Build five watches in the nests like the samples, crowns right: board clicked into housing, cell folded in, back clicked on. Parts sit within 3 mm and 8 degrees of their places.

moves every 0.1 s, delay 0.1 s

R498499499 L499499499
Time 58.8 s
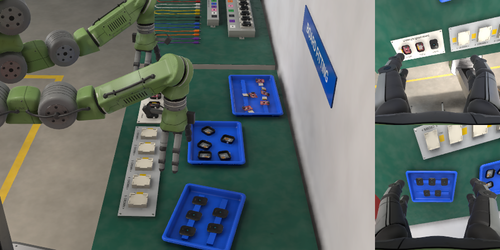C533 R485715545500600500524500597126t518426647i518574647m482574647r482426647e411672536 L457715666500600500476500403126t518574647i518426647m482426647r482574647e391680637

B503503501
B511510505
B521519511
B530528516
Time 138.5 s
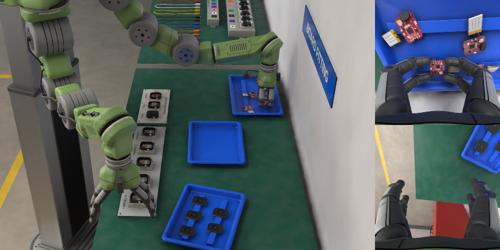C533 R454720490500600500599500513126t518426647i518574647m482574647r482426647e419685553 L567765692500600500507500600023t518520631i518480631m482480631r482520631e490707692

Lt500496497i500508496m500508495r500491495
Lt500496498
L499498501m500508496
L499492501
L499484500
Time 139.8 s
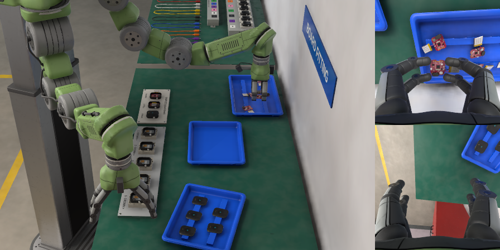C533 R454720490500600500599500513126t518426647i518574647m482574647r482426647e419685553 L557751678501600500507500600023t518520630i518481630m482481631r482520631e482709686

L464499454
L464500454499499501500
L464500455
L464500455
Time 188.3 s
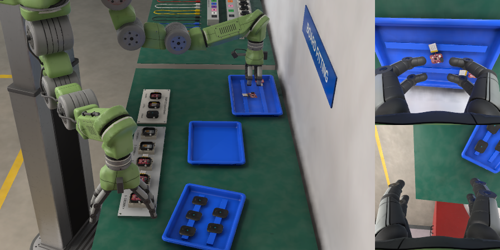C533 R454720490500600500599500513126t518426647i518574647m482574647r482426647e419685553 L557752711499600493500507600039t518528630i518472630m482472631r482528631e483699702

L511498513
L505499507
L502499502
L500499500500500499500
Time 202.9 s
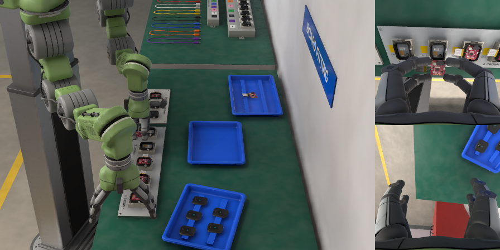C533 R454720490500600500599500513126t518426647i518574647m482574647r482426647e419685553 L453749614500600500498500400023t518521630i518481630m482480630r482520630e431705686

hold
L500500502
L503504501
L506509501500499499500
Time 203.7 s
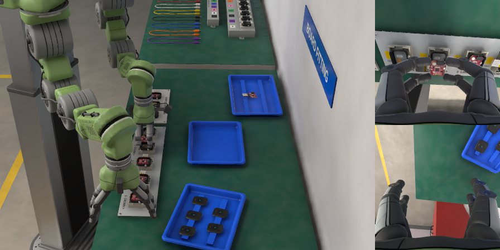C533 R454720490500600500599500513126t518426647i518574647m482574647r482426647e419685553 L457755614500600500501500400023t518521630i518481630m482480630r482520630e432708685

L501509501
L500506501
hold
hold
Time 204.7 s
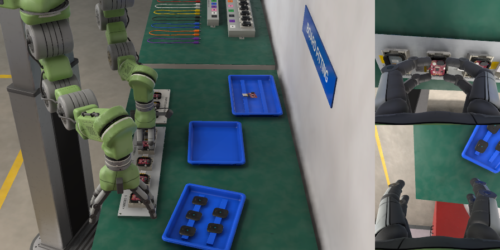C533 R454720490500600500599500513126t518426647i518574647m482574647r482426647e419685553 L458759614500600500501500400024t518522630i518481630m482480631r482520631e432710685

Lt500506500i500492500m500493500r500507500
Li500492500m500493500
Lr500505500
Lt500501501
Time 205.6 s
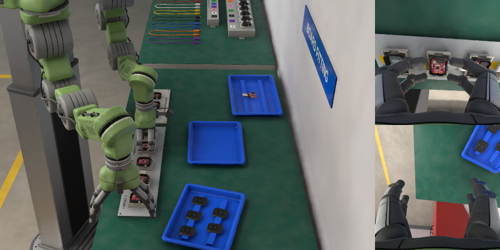C533 R454720490500600500599500513126t518426647i518574647m482574647r482426647e419685553 L458759614500600500501500400040t518528631i518472630m482472631r482528631e432710685

L503485504500496499500
L508483509500490499500
L515486517500483499500
L522493525500475498500
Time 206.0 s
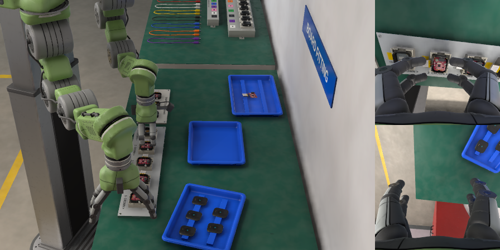C533 R454720490500600500599500513126t518426647i518574647m482574647r482426647e419685553 L460753616501600500509500400040t518528631i518472630m482472631r482528631e432708686

L528499531501468497500
L533500535501463497500
L535499536502461496500
L535500537503460496500
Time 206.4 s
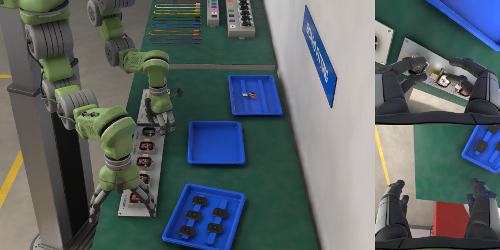C533 R454720490500600500599500513126t518426647i518574647m482574647r482426647e419685553 L472751629504600501552499415040t518528631i518472630m482472631r482528631e430709691

L535500537503460497500
L536500537503460497500
L536500537503460498500
L536500537504460498500
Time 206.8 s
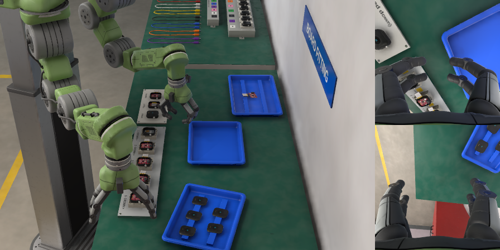C533 R454720490500600500599500513126t518426647i518574647m482574647r482426647e419685553 L487751645505600508592499460040t518528631i518472630m482472631r482528631e430710691

L536500537504461499500
L536500537504461499500
L537499537504460500500e527492492
L537499538504460500500e531489494
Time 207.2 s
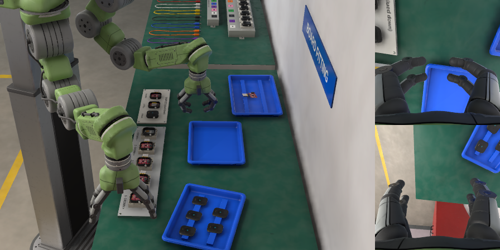C533 R454720490500600500599500513126t518426647i518574647m482574647r482426647e419685553 L503752661499599514598498519040t518528631i518472630m482472631r482528631e438709687

Re500501500 L537499538504460500500e534488496
L537500538504460501500
L537499537503461501500
L537499538502461501500
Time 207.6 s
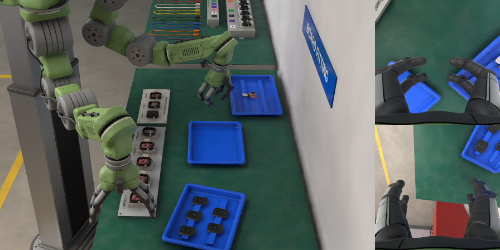C533 R454720490500600500599500513126t518426647i518574647m482574647r482426647e419685553 L518751677487598515569498572040t518528631i518472630m482472631r482528631e453704686

L536499538502461502500
L535499537502461502500
L533498534501464502500
L528498530501469502500
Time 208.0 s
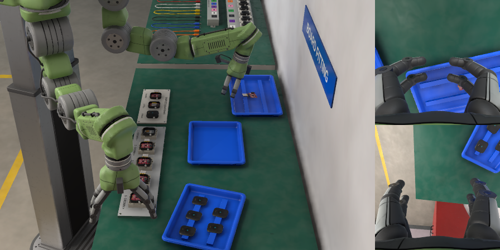C533 R454720490500600500599500513126t518426647i518574647m482574647r482426647e419685553 L534752693476597507517497599040t518528631i518472630m482472631r482528631e472701691

L522501524500476501500
L516505517500482500500
L509507510500489500500
L503508504500496499500
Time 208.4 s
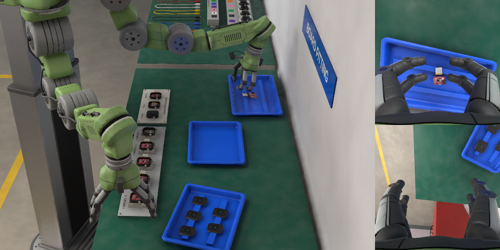C533 R454720490500600500599500513126t518426647i518574647m482574647r482426647e419685553 L544753704472596497478496598040t518528631i518472630m482472631r482528631e485699698

L500507501
hold
hold
hold
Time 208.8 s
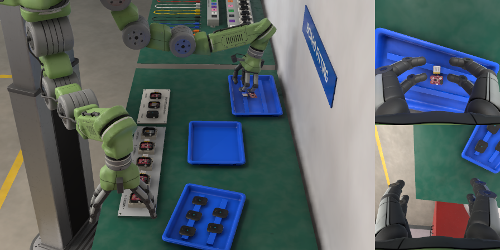C533 R454720490500600500599500513126t518426647i518574647m482574647r482426647e419685553 L545755705472596496475497597040t518528631i518472630m482472631r482528631e486702698

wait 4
L498499500
hold
hold
hold
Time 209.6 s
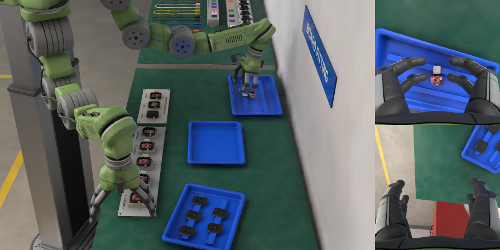C533 R454720490500600500599500513126t518426647i518574647m482574647r482426647e419685553 L545755705472596496475496597040t518528631i518472630m482472631r482528631e486702698

Lt500493500i500505500m500505500r500495500
hold
Lm500505500r500495500
Li500505500m500505500r500495500
hold
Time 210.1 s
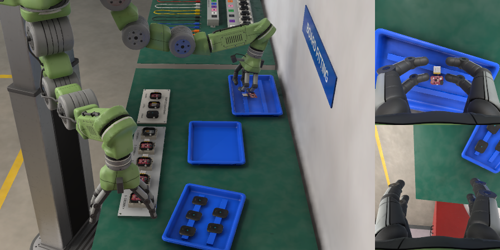C533 R454720490500600500599500513126t518426647i518574647m482574647r482426647e419685553 L545755705472596496475496597028t518521631i518477630m482477631r482523631e486702698

Lt500499500
Lt500501499i500502499m500503499r500497499
Lt500500499i500501500m500501500r500499500
L499502501i500502499m500502499r500498499
L498508501501500500500t500499501i500500501m500499501r500501501
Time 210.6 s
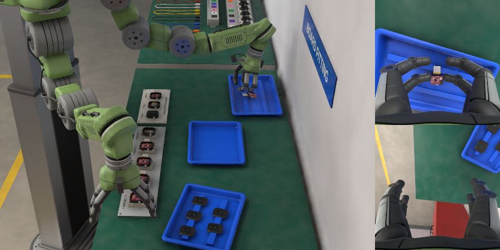C533 R454720490500600500599500513126t518426647i518574647m482574647r482426647e419685553 L545756705472596496475496597024t518521630i518480630m482481630r482519630e486702698

L498513501t500499501e501504499
L498514501e501502499
L499512500500500500500r500501500e501503500
L499510500e501504500
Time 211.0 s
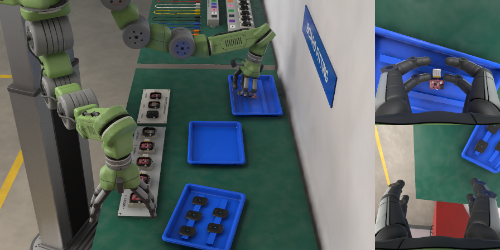C533 R454720490500600500599500513126t518426647i518574647m482574647r482426647e419685553 L545761705472596497475495597023t518520631i518480631m482480631r482520631e485703698

L499506501
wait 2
Lm500500499
hold
L499500500
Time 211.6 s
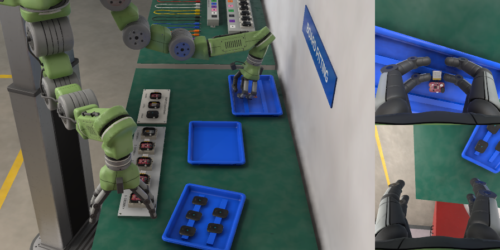C533 R454720490500600500599500513126t518426647i518574647m482574647r482426647e419685553 L545763705472596497475495597023t518520631i518480631m482480631r482520631e485705698

hold
Lt500495500i500505500m500504501r500495500
Lm500509501
Lt500495500i500505500m500504501r500495500
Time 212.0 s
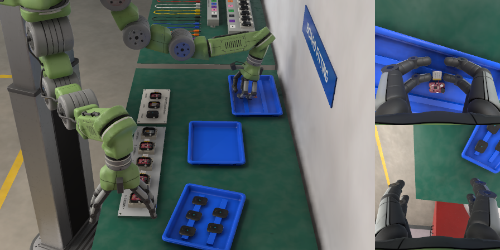C533 R454720490500600500599500513126t518426647i518574647m482574647r482426647e419685553 L545764705472596497475495597019t518518631i518482631m482482630r482518631e485705698

Lt500497500i500505500m500505500r500495500
Lt500497500i500505500m500504500r500495500
Lt500497500m500501500r500500499
Lt500501499i500501499m500502499r500498499
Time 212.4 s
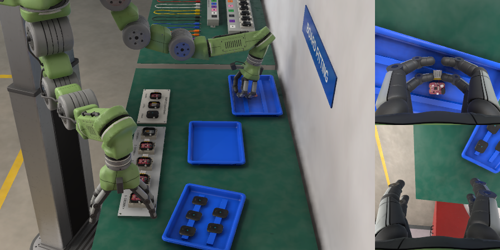C533 R454720490500600500599500513126t518426647i518574647m482574647r482426647e419685553 L545763705472596497475495597008t518513631i518488631m482486631r482515632e485705698

Lt500500498i500503498m500505497r500495497
Lt500499498i500504497m500506497r500493497
hold
Lm500507497r500492497
Lt500499499i500502499m500508496r500492496
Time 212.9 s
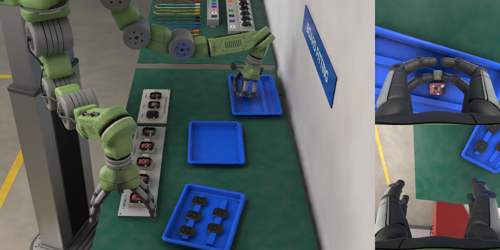C533 R454720490500600500599500513126t518426647i518574647m482574647r482426647e419685553 L545763705472596497475495597003t518512629i518492628m482486631r482515631e485705698

Lt500499499i500502499r500491496
Lt500498499i500503499m500509495r500490495
Li500502499
Lt500499500
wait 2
L499496501
L499490501
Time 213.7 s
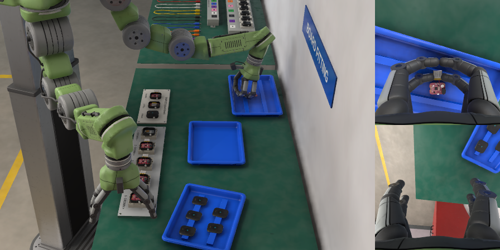C533 R454720490500600500599500513126t518426647i518574647m482574647r482426647e419685553 L545763705472596497475495597000t518510628i518495627m482486631r482515631e485705698

L499482501
L499477500
L499478500
L499484500
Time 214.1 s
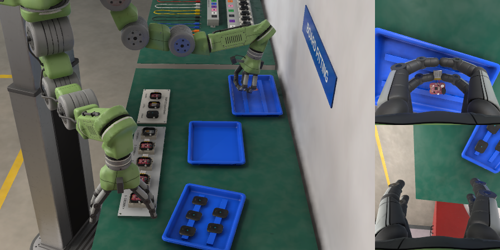C533 R454720490500600500599500513126t518426647i518574647m482574647r482426647e419685553 L545756705472596497475496597000t518510628i518495627m482486631r482515631e485701698

L499491500
hold
hold
L499499501
hold
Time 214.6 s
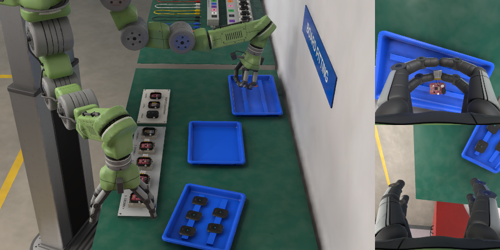C533 R454720490500600500599500513126t518426647i518574647m482574647r482426647e419685553 L545753705472596497475495597000t518510628i518495627m482486631r482515631e485698698

hold
hold
L494499495500504500500
L488499488500510500500
L480499480500517500500
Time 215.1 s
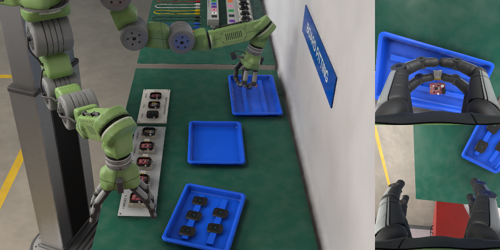C533 R454720490500600500599500513126t518426647i518574647m482574647r482426647e419685553 L544752704472596498477495597000t518510628i518495627m482486631r482515631e485697698

L472499473500523500500
L464499467500528500500
L458499464500531500500
L455499464500531501500
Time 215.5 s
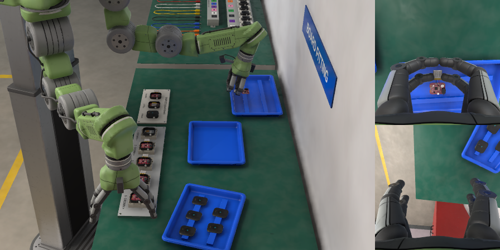C533 R454720490500600500599500513126t518426647i518574647m482574647r482426647e419685553 L533752693474596507510495599000t518510628i518495627m482486631r482515631e472699691

L453499467500529501500
L452500469499527501500
L451500470499527501500
Re501499499 L450500470499527501500e459506503
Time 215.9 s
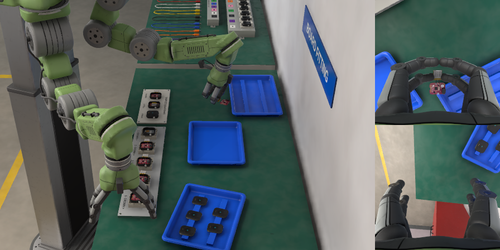C533 R454720490500600500599500513126t518426647i518574647m482574647r482426647e419685553 L513752678480596518552495585000t518510628i518495627m482486631r482515631e451699686

L450500470499526501500
L450500470500526501500
L450500470500527502500
L450500470499527502500
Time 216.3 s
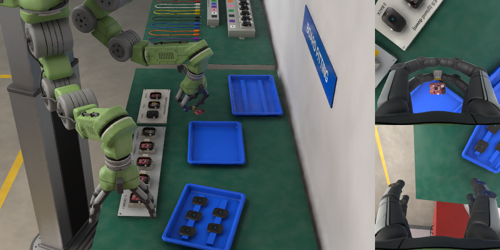C533 R454720490500600500599500514126t518426647i518574647m482574647r482426647e419685553 L492751664489596525582494557000t518510628i518495627m482486631r482515631e434702689

L451500471499526501500
L454500473499524501500
L458500475499522502500
L465501480499518502500
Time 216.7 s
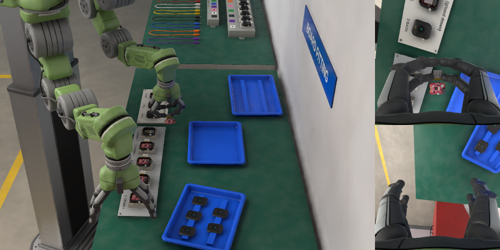C533 R454720490500600500599500513126t518426647i518574647m482574647r482426647e419685553 L471751651499596527598495521000t518510628i518495627m482486631r482515631e427702696

L472501485499514501500
L481500490499509501500
L489500494500505501500
L495500498
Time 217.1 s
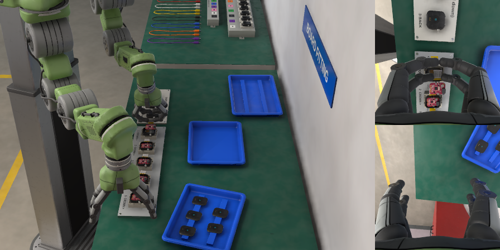C533 R454720490500600500599500513126t518426647i518574647m482574647r482426647e419685553 L459751643504596526600496499000t518510628i518495627m482486631r482515631e427702697

L498500500499501500500
hold
hold
hold
